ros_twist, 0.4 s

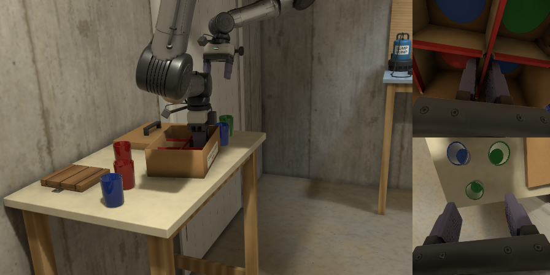R 270 -274 214, 0 31 -95, 100 2 0, 65. L 222 -36 51, 0 0 -100, 22 -97 0, 18. Base. Camera -323 1009 426, 43 -85 -29, -90 -44 -5

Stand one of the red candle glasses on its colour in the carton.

right_twist: {linear: {x: 0.000, y: 0.000, z: 0.000}, angular: {x: 0.00, y: 0.00, z: 0.00}}
right_gripper: {position: 0.065}
left_twist: {linear: {x: 0.000, y: 0.000, z: 0.085}, angular: {x: 0.00, y: 0.00, z: 0.00}}
left_gripper: {position: 0.018}
cmd_vel: {linear: {x: 0.000, y: 0.000}, angular: {z: 0.000}}
